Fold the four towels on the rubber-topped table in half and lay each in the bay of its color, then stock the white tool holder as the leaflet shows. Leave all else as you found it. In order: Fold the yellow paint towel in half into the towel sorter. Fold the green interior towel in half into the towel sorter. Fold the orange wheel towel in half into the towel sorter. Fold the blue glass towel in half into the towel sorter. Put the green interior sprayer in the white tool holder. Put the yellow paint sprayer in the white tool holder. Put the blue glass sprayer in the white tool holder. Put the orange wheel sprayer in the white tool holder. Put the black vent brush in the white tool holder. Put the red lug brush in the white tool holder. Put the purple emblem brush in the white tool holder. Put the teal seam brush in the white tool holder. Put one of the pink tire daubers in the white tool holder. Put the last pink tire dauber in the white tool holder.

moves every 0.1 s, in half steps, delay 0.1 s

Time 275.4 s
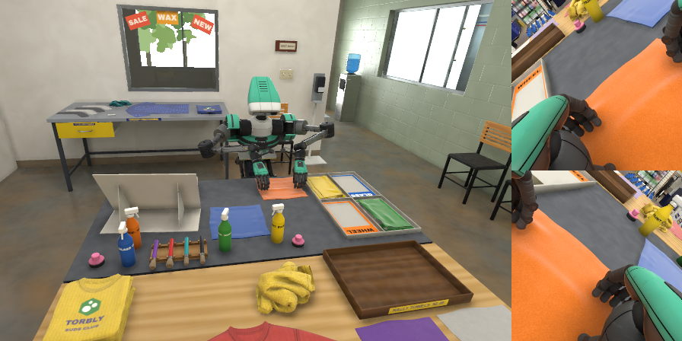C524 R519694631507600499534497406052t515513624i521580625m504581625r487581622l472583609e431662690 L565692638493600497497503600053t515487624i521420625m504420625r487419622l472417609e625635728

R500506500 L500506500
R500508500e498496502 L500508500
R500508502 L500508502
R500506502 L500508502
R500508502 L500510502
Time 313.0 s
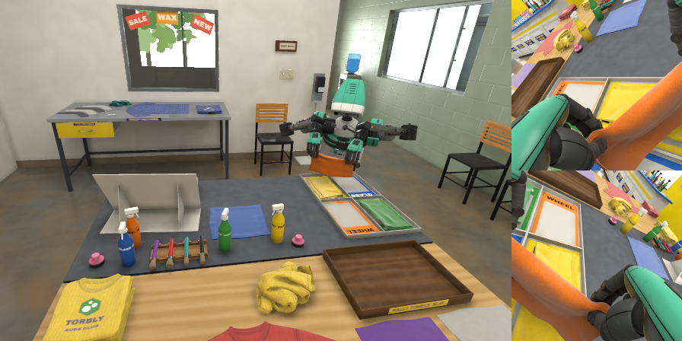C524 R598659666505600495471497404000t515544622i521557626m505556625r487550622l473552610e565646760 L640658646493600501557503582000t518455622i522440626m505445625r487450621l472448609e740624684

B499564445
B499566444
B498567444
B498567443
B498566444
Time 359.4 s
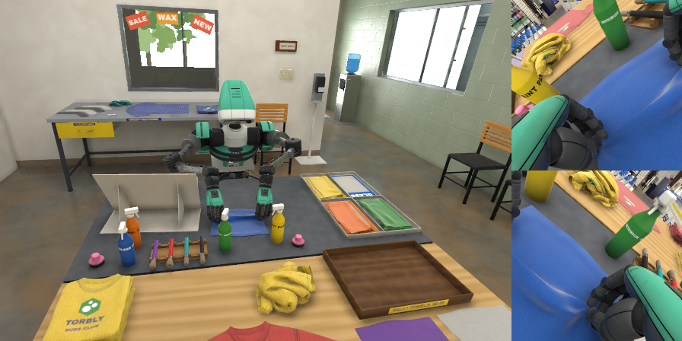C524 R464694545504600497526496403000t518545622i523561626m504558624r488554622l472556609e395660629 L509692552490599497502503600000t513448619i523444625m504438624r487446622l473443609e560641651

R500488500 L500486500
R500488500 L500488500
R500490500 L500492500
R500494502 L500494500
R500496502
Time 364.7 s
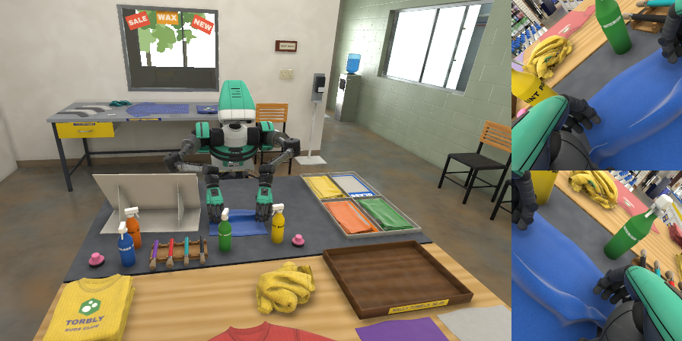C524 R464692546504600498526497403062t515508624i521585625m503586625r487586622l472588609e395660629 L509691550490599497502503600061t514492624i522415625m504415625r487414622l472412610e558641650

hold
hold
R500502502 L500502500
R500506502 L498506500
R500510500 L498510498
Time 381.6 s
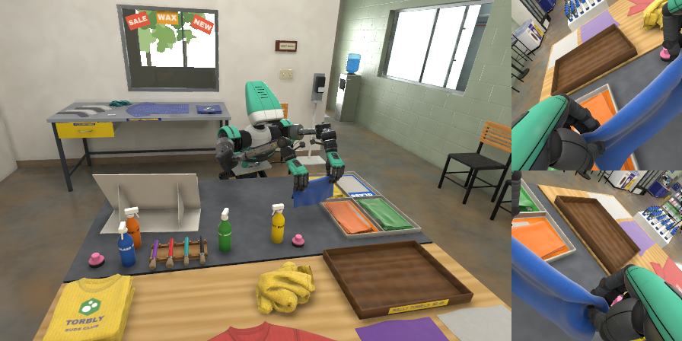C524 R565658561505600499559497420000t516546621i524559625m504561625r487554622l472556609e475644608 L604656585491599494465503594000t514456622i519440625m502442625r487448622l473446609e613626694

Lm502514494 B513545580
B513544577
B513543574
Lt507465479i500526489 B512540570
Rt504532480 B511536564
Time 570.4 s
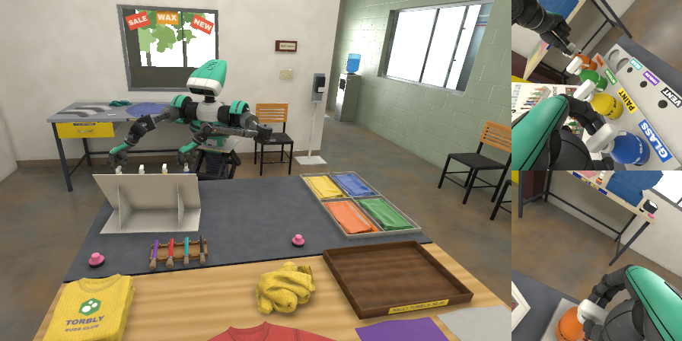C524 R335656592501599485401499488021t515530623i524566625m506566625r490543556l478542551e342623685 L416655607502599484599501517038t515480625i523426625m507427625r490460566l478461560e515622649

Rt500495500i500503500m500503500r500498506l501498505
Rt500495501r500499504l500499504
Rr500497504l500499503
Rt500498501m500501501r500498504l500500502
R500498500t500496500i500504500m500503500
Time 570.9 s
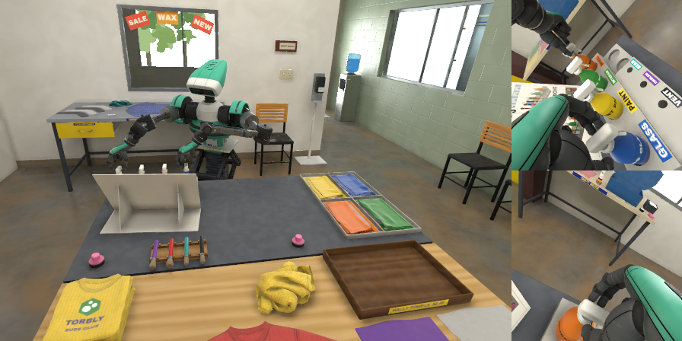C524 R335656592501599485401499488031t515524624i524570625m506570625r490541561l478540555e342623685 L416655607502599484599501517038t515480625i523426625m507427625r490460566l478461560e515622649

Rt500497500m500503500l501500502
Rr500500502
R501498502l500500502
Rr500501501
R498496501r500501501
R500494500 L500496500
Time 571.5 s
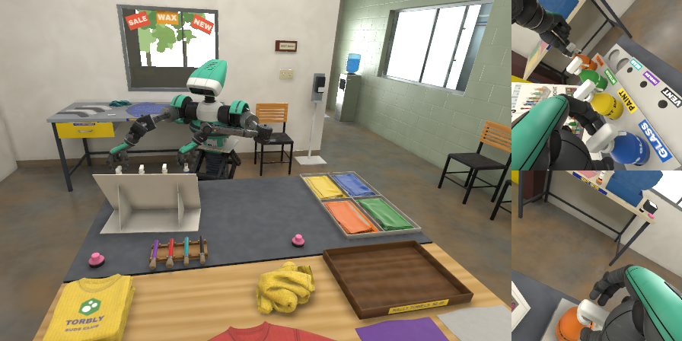C524 R335656592501599485401499488038t515521624i524574625m506573625r490540565l478540559e342623685 L416655607502599484599501517038t515480625i523426625m507427625r490460566l478461560e515622649

R500490500l501499501 L500492500
R501486502e496488501 L499488503e499488498
R501482502 L499482503
R500478500 L500478500
R500474500 L500474500
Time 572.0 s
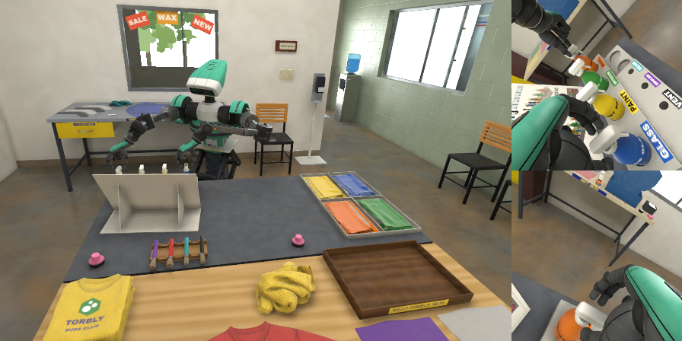C524 R335653592501599485401499488038t515521624i524574625m506573625r490540566l479539560e342621685 L416652607502599484599501517038t515480625i523426625m507427625r490460566l478461560e515620649

R501472502 L500472500
R501472502 L500470500
R500472500 L500468500
R500474500 L501470502
R501474502 L499474503
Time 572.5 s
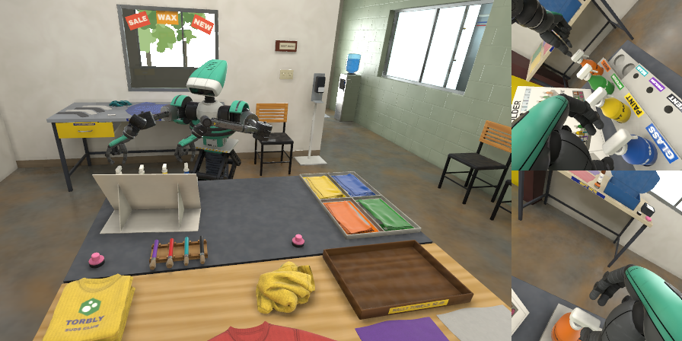C524 R335646592501599485401499488038t515521624i524574625m506573625r490540566l479539560e343617685 L416645607502599484599501517038t515480625i523426625m507427625r490460566l478461560e514617648

R501478502 L498476501
R501480502500498500500 L500478500
R500482504498496501500 L502482499500498500500
R500484511498494501500 L503486501500494500500
R503484518498490501500 L503486503498490501500
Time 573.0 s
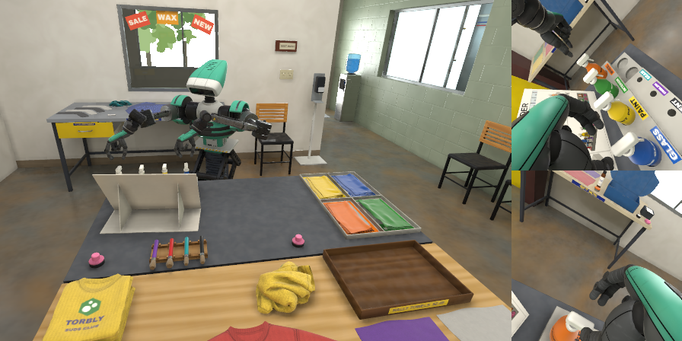C524 R335640593501599484401499487038t515521624i524574625m506573625r490540566l479539560e343615685 L416639607502599484598501518038t515480625i523426625m507427625r490460566l478461560e513615648

R505484524497486503500 L505484502499488503500
R503484531497484503500 L508484503497484503500
R505486536497482503500 L508486503497482503500
R507484540497478503500e452504538 L508486503498480505500
R506484543497476503500 L508486505498478505500
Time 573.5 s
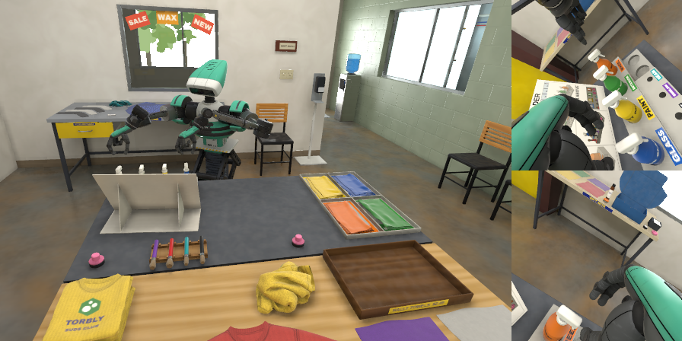C524 R336636599500598482404495474038t515521624i524574625m506573625r490540566l479539560e333618691 L417635608502599483595503530038t515480625i523426625m507427625r490460566l478461560e515614649

R507484547497474503500 L508486505496476506500
R508488548495472504500 L510488505496474506500
R509486550495472504500 L512488504498474505500
R509488550495472504500 L510488505497474503500e511486506
R507488551495472504500 L508488505495474504500
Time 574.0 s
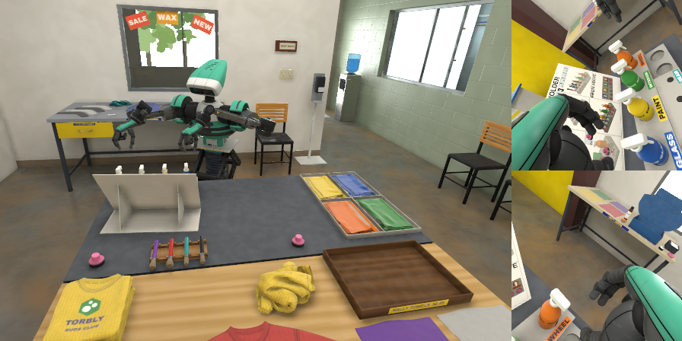C524 R339632612501597477413490452038t515521624i524574625m506573625r490540566l479539560e321620704 L420631608500598481586510551038t515480625i523426625m507427625r490460566l478461560e519612651

R507488551497472503500 L511488506496474506500
R509488550497472503500 L511490506498474505500
R509490546497474503500 L510490505498476505500
R506490545497476503500e473494553 L508492503497478503500
R505492541497476503500e476492554 L508492503497478503500
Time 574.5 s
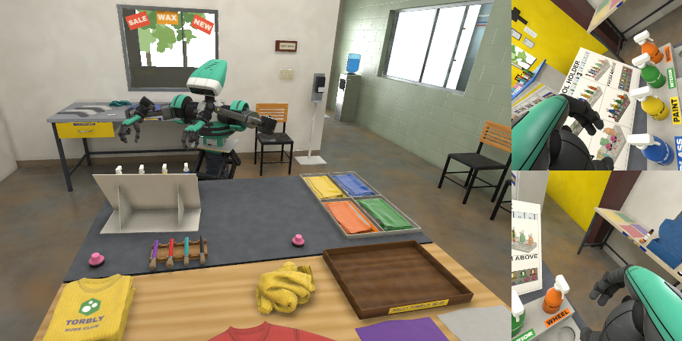C524 R342629625503596474429484432038t515521624i524574625m506573625r490540566l479539560e312621719 L423629610500598478570515569038t515480625i523426625m507427625r490460566l478461560e521610652

R505492536497478503500 L506492504497480503500
R506494532497482503500 L506492504497484503500
R504496526497486503500 L506496504497488503500
R503496520498488501500 L505498502499490503500
R502496512500492500500 L504498500500492500500
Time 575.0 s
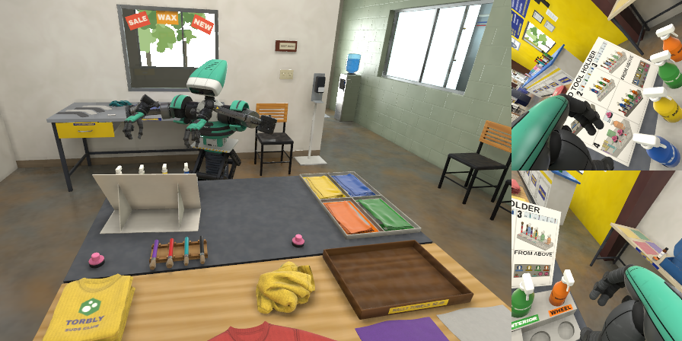C524 R344628634505596472443479420038t515521624i524574625m506573625r490540566l479539560e308620731 L425627610500597476557520580038t515480625i523426625m507427625r490460566l478461560e521609652

R500498506500496500500 L502498499500496500500
hold
L500500500
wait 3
R500500500
L500500500
hold
R500500500
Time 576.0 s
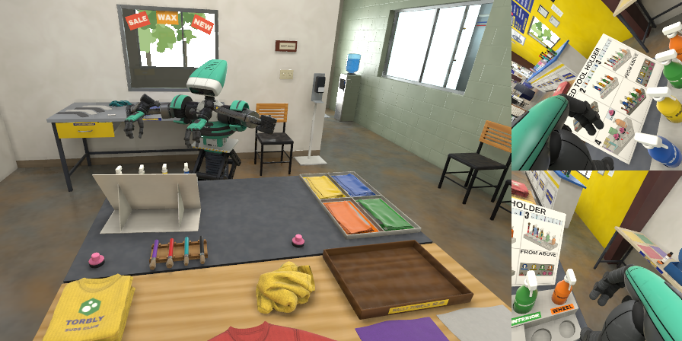C524 R344627636506596471446479418038t515521624i524574625m506573625r490540566l479539560e307620734 L425627610501597476554520582038t515480625i523426625m507427625r490460566l478461560e520609651

L500500500
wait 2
B500496501
B500489504
B500482508
B501475511
B501467513
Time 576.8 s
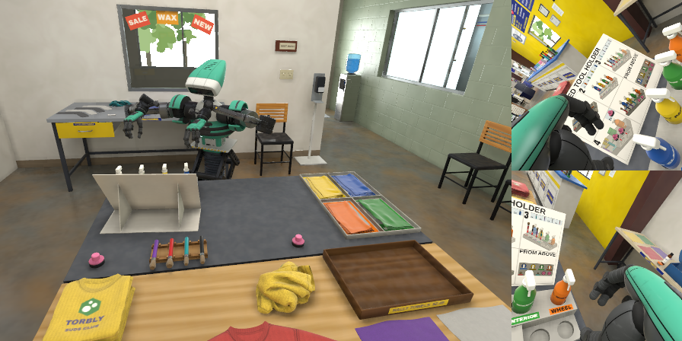C524 R342627636506596472447479418038t515521624i524574625m506573625r490540566l479539560e303620734 L423627611501597476553520582038t515480625i523426625m507427625r490460566l478461560e517609654

B501461516
B501456519
B501450521
B502446522
B502443524
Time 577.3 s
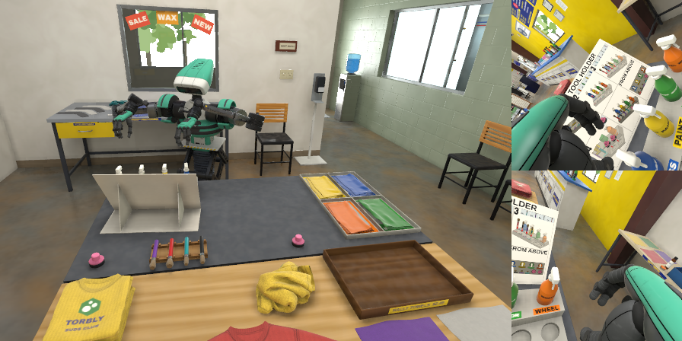C524 R328627636508596472453479414038t515521624i524574625m506573625r490540566l479539560e283620731 L410627616502597476548520586038t515480625i523426625m507427625r490460566l478461560e502609665

B502440525
B502438525
B502438525
B502439526
B502441525
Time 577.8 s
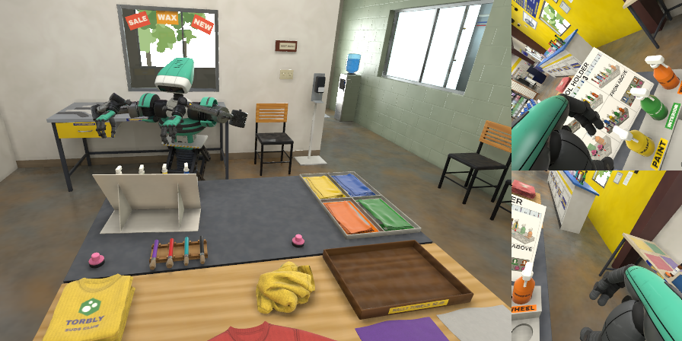C524 R306627634511596473461479410038t515521624i524574625m506573625r490540566l479539560e253620725 L390627623505597476540520590038t515480625i523426625m507427625r490460566l478461560e477609679

B502443523
B502447522
B501451521
B501456518
B501462516
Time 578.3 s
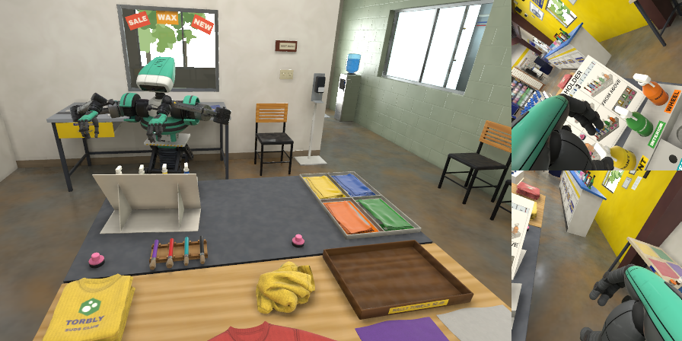C524 R287627631513596474469479407038t515521624i524574625m506573625r490540566l479539560e227620716 L372627627507597477532520593038t515480625i523426625m507427625r490460566l478461560e454609691

B501468513
B500475510
B500483507
B500491504
B500496502
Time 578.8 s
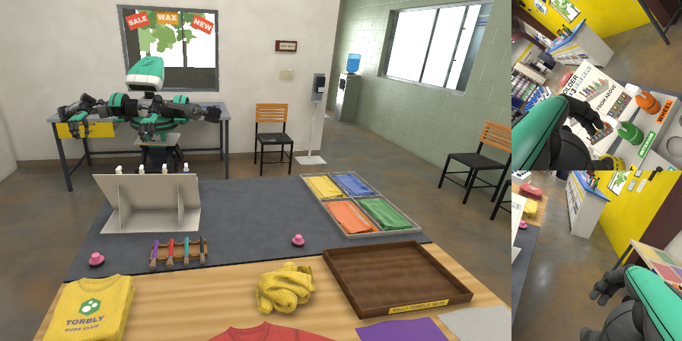C524 R276628629514596475473479406038t515521624i524574625m506573625r490540566l479539560e213620711 L361627628508597477527520594038t515480625i523426625m507427625r490460566l478461560e441609696

B500495503
B499490507
B498485512
B498479515
B497474519
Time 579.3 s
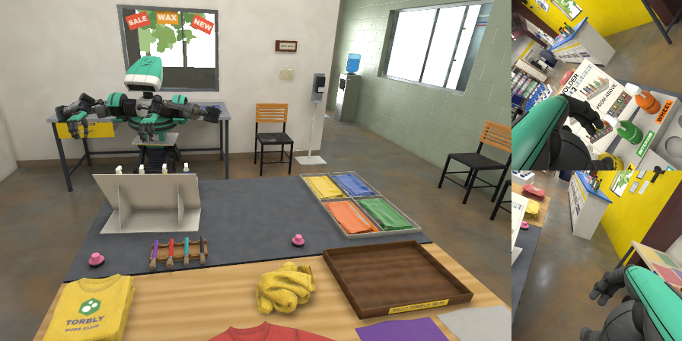C524 R276627628514596475475479405038t515521624i524574625m506573625r490540566l479539560e209620709 L361627629508597477525520595038t515480625i523426625m507427625r490460566l478461560e437609699

B497469523
B497464526
B497460529
B496456533
B496452535
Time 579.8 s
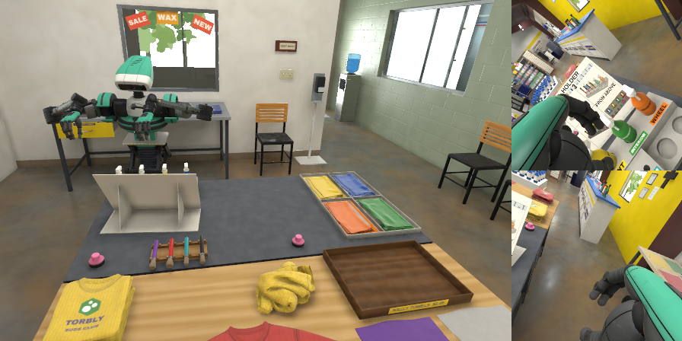C524 R270627624517596476484479404038t515521624i524574625m506573625r490540566l479539560e196620699 L354627634510597478517520597038t515480625i523426625m507427625r490460566l478461560e424609709

B496449537
B496446539
B495444541
B495442542
B496441543
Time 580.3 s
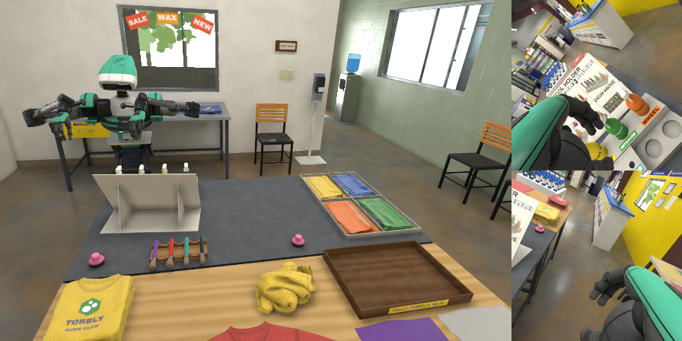C524 R261627618520596479498479402038t515521624i524574625m506573625r490540566l479539560e178620682 L343627639514597480503520598038t515480625i523426625m507427625r490460566l478461560e402609725

B496441544
B495441544
B495441543
B496442542
B496444541
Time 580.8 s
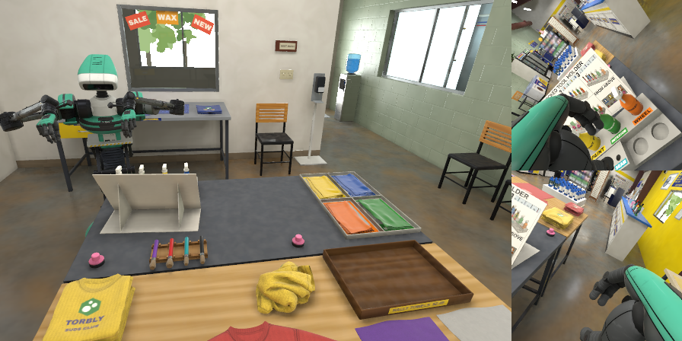C524 R253627610523596482514479403038t515521624i524574625m506573625r490540566l479539560e160620659 L330627644517597482487520597038t515480625i523426625m507427625r490460566l478461560e375609738

B496446539
R503500499 B496449537
B496452535
B496456533
B496460530
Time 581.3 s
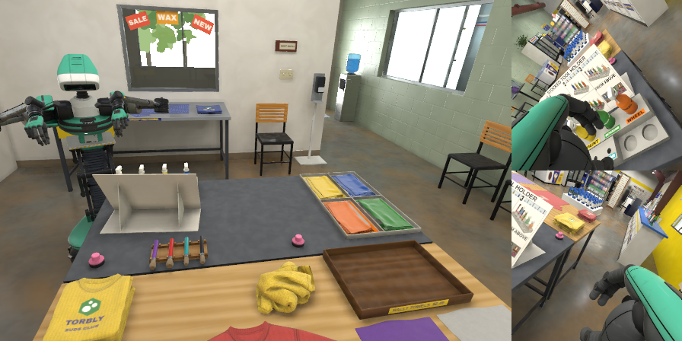C524 R246627601526596486528479406038t515521624i524574625m506573625r490540566l479539560e148620636 L318627646519597485473520594038t515480625i523426625m507427625r490460566l478461560e348609745

B496464526
B497468523
B498473520
B498479516
B498484511
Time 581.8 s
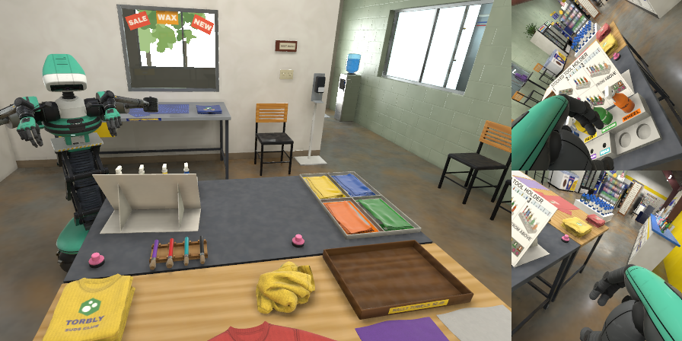C524 R243627595527596489536479409038t515521624i524574625m506573625r490540566l479539560e142620621 L310627647521597487464520591038t515480625i523426625m507427625r490460566l478461560e331609748

B499489507
B500495504
B501497502
B503492504
B506485508
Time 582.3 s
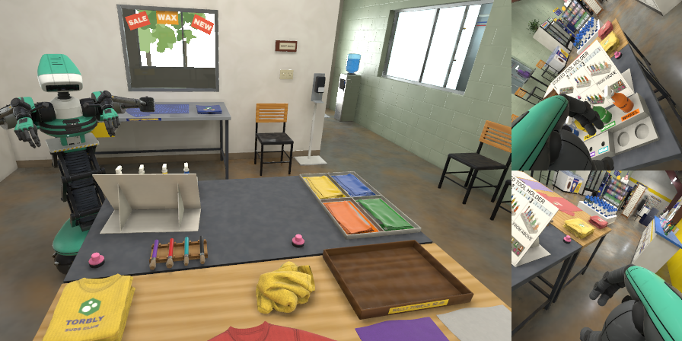C524 R242627593527596489539479410038t515521624i524574625m506573625r490540566l479539560e140620616 L308627646521597487461520590038t515480625i523426625m507427625r490460566l478461560e326609748

B508479511
B511472514
B514465517
B516460521
B518455524
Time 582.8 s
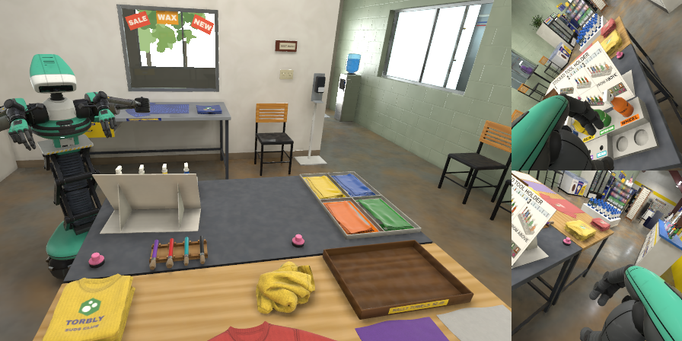C524 R242627583528596490543479412038t515521624i524574625m506573625r490540566l479539560e139620601 L305627639521597488457520588038t515480625i523426625m507427625r490460566l478461560e318609742

B521450526
B523445528
B524442530
B525439532
B527436533
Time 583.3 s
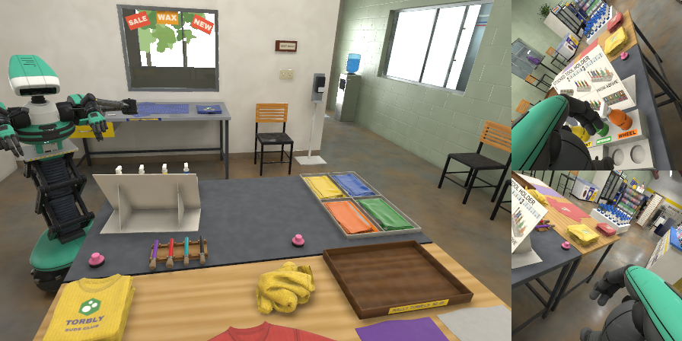C524 R242627560528596493552479417038t515521624i524574625m506573625r490540566l479539560e138620568 L300627623522597490449520583038t515480625i523426625m507427625r490460566l478461560e302609727

B528434534
B528434534
B527434535
B527434535
B527434534
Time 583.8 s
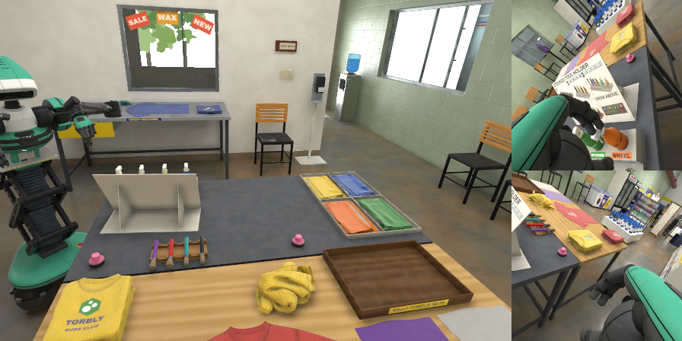C524 R247627532529596497562479424038t515521624i524574625m506573625r490540566l479539560e142620527 L295627602524597494438520576038t515480625i523426625m507427625r490460566l478461560e285609705

B527436532
B525439531
B524443530
B522447528
B520451525
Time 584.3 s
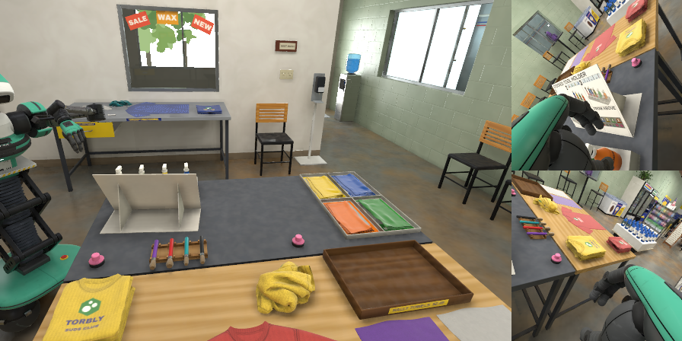C524 R254628506529596501571479432038t515521624i524574625m506573625r490540566l479539560e151620488 L294627581524597497430520568038t515480625i523426625m507427625r490460566l478461560e271609682

B518456523
B516461520
B513467517
B511473514
B508480511
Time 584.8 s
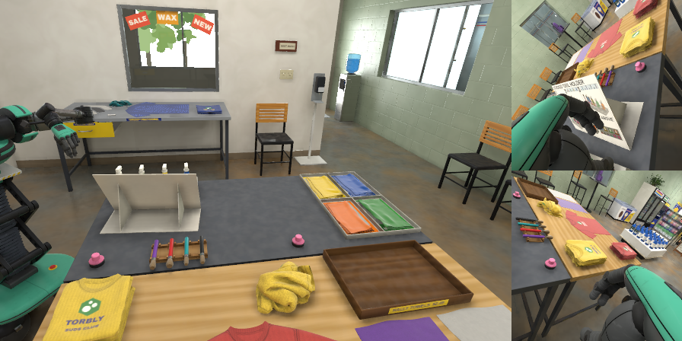C524 R261628489529596503576479438038t515521624i524574625m506573625r490540566l479539560e159620463 L294627567524597499424520562038t515480625i523426625m507427625r490460566l478461560e263609666

B505487507
B502493503
B502495502
B503492503
B506485506
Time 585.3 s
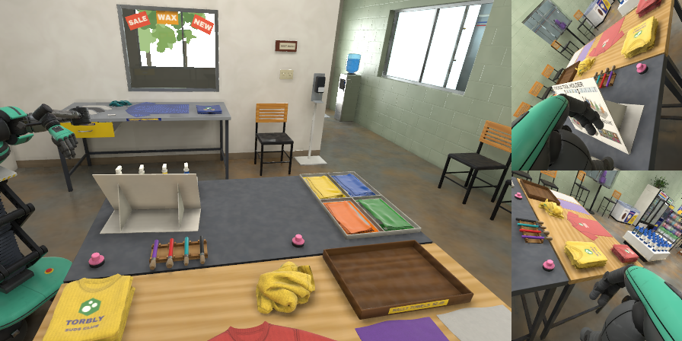C524 R263627485529596504577479440038t515521624i524574625m506573625r490540566l479539560e162620456 L295627564524597499423520560038t515480625i523426625m507427625r490460566l478461560e261609661

B509477510
B511469513
B514462515
B517457518
B519452521
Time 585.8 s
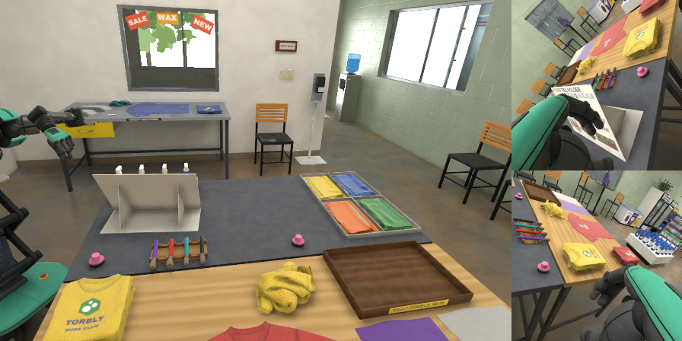C524 R266627474529596505580479443038t515521624i524574625m506573625r490540566l479539560e167620441 L295627554524597500420520557038t515480625i523426625m507427625r490460566l478461560e257609650

B520446523
B522441524
B524438526
B526436527
B526435527
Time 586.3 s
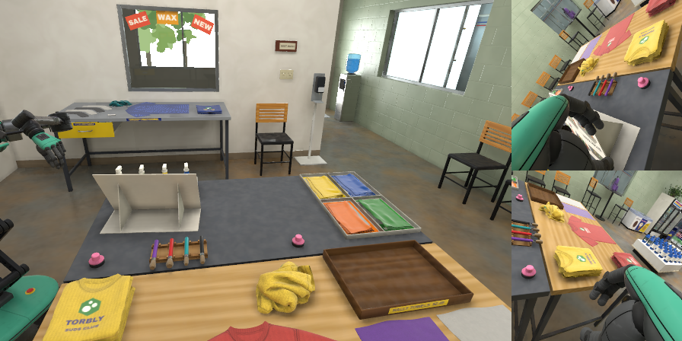C524 R276627451528596507584479451038t515521624i524574625m506573625r490540566l479539560e180620410 L297627534524597502416520550038t515480625i523426625m507427625r490460566l478461560e251609627

B526434528
B526434528
B525435527
B524437526
B523440525
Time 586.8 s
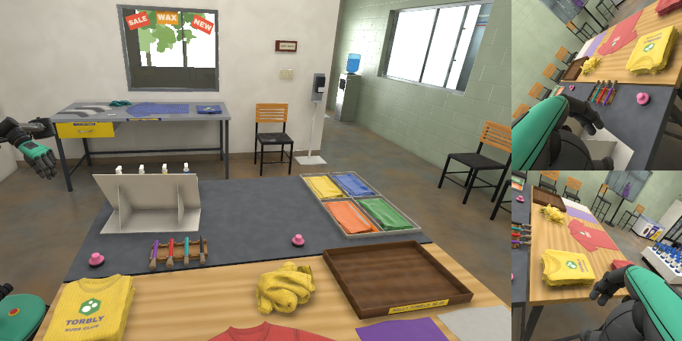C524 R290627425527596510589479460038t515521624i524574625m506573625r490540566l479539560e199620374 L303627509524597505411520541038t515480625i523426625m507427625r490460566l478461560e247609597

B522444524
B520449522
B518454519
B515459517
B513466514
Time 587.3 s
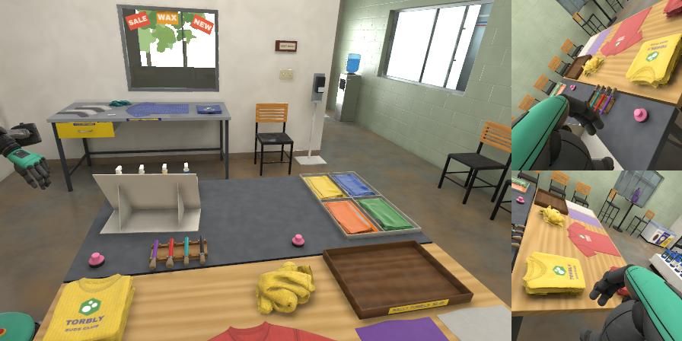C524 R304628405526596513592479467038t515521624i524574625m506573625r490540566l479539560e217620347 L309627490523597507408520533038t515480625i523426625m507427625r490460566l478461560e246609573

B510473511
B507480508
B504488505
B503495503
B504496505
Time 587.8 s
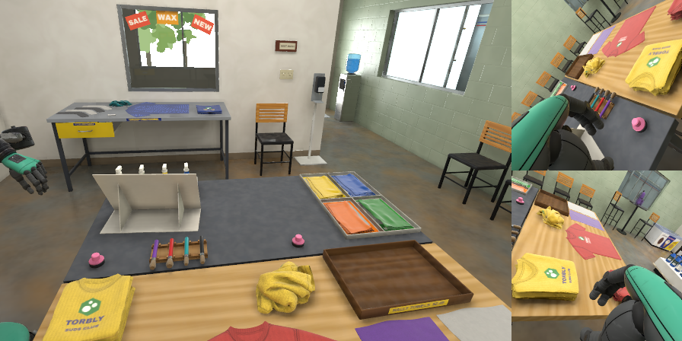C524 R310628396526596514593479471038t515521624i524574625m506573625r490540566l479539560e226620335 L312627481523597508407520529038t515480625i523426625m507427625r490460566l478461560e246609562

B509492512
B516487520
B522482528
B528478535
B532474541
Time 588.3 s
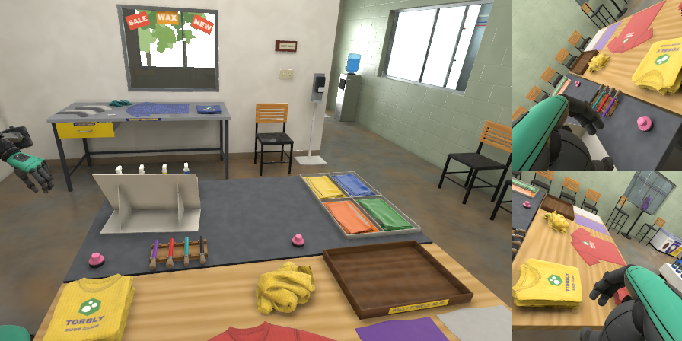C524 R319627399525596515595479476038t515521624i524574625m506573625r490540566l479539560e239620332 L316627484523597509405520524038t515480625i523426625m507427625r490460566l478461560e246609560

B536471545
B538470548
B540469550
B540468551
B539468550
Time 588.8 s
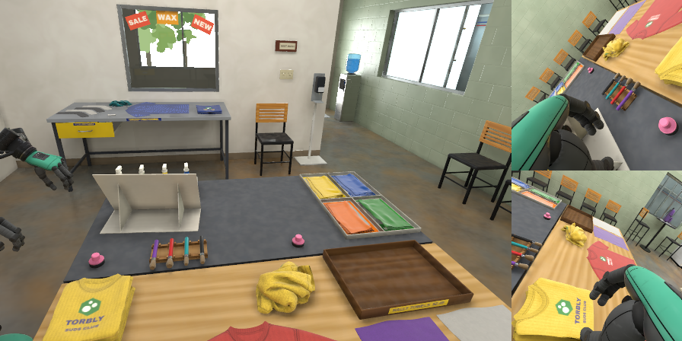C524 R347627408522596519597479493038t515521624i524574625m506573625r490540566l479539560e279620328 L330627491521597513402520507038t515480625i523426625m507427625r490460566l478461560e247609554

B537470547
B534473542
B529476537
B524480531
B519485524
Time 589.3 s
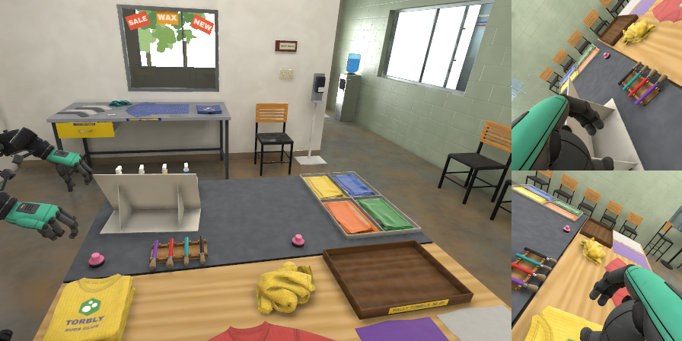C524 R372628421518596523597479509038t515521624i524574625m506573625r490540566l479539560e318620331 L341627500518597516402520491038t515480625i523426625m507427625r490460566l478461560e249609549

B512490516
B505495508
hold
hold
hold
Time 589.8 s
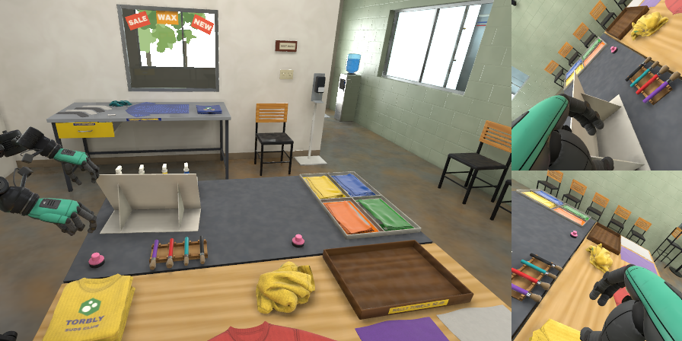C524 R379627426517596523597479515038t515521624i524574625m506573625r490540566l479539560e330620334 L344627504517597517403520486038t515480625i523426625m507427625r490460566l478461560e250609547

hold
hold
B504498502
B513493505
B521489508
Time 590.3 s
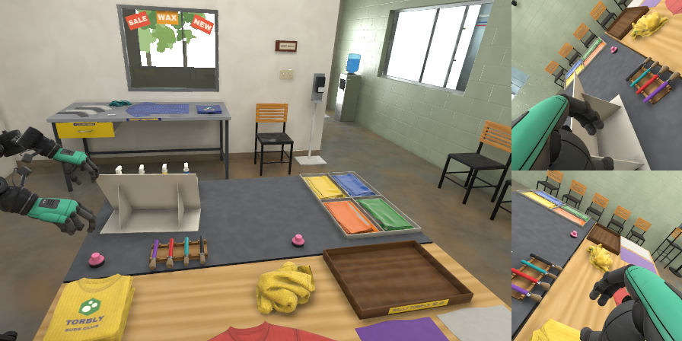C524 R379627426517596524597479515038t515521624i524574625m506573625r490540566l479539560e331620334 L344627504518597517403520486038t515480625i523426625m507427625r490460566l478461560e250609547

B526487510
B527486510
B523488508
B514493505
hold
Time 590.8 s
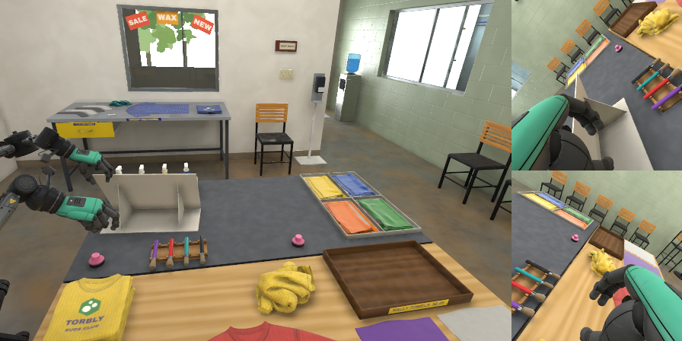C524 R395628430516596524596479518038t515521624i524574625m506573625r490540566l479539560e348620336 L357627507516597517404520482038t515480625i523426625m507427625r490460566l478461560e260609547

hold
hold
hold
hold
hold
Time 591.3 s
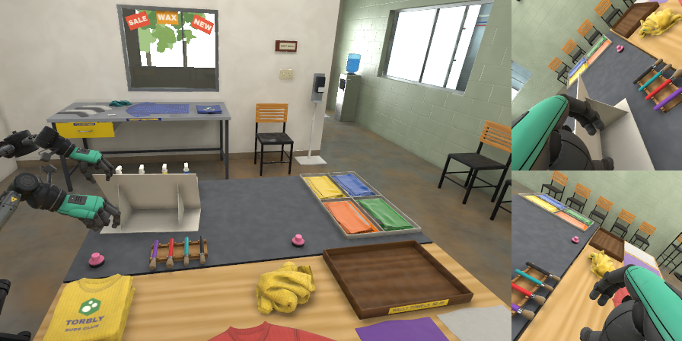C524 R394627431517596524596479518038t515521624i524574625m506573625r490540566l479539560e350620337 L356627507517597518404520482038t515480625i523426625m507427625r490460566l478461560e261609547

hold
hold
R498504499e503512503 L498504499e504516500
R502520501e508542512 L502520501e517554501
R504540502499500502500e514574519 L504540502499500502500e528590501
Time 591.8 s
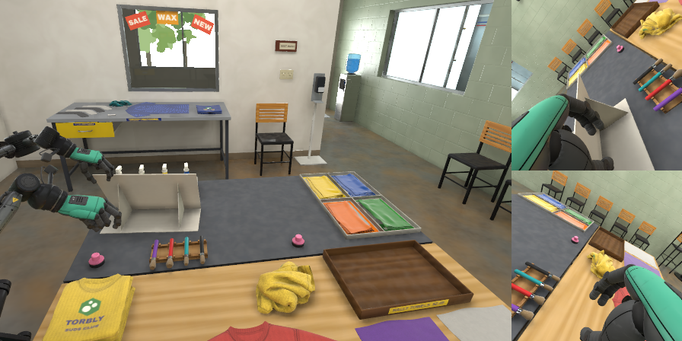C524 R395627431517596524596479518038t515521624i524574625m506573625r490540566l479539560e350620337 L357627507517597518404520482038t515480625i523426625m507427625r490460566l478461560e262610547

R505552504e515590521 L506552502e533606499
R504554502e513590521 L504552502e531606498
R498546499e513584521 L500546500e530598495
R496534498e515580526 L496534498e533588494
R496514498e518566529 L495514496e536572491
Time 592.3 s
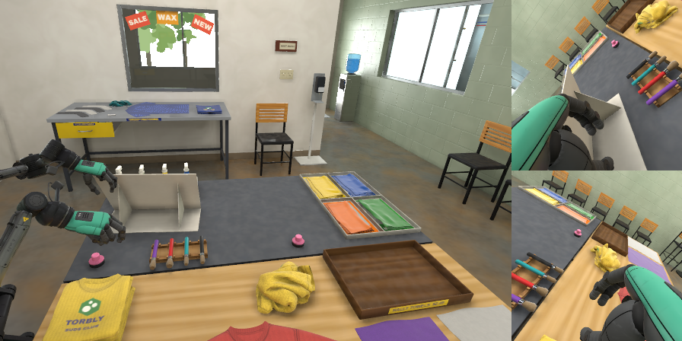C524 R395641431516596524596480518038t515521624i524574625m506573625r490540566l479539560e353642342 L358640507516597517404519482038t515480625i523426625m507427625r490460566l478461560e269636546

R497500497e510538522 L496500498503500499500e525542491
Re502512510
hold
hold
hold
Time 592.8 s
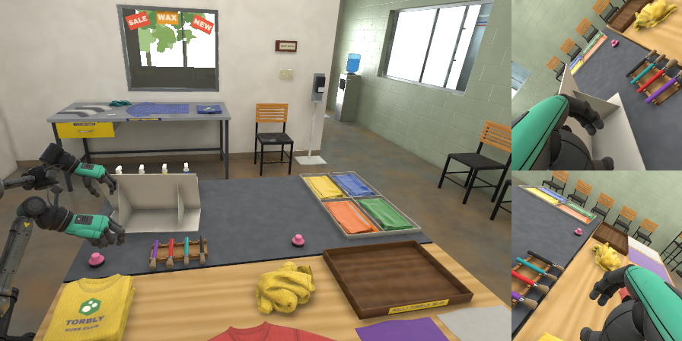C524 R395642431516596524596479518038t515521624i524574625m506573625r490540566l479539560e356652346 L357642507517597518404520482038t515480625i523426625m507427625r490460566l478461560e274646545

R507504505
R511506511501500498500
R516508518503500499500
R522512525i500501500
R529516534503500499500i500499500
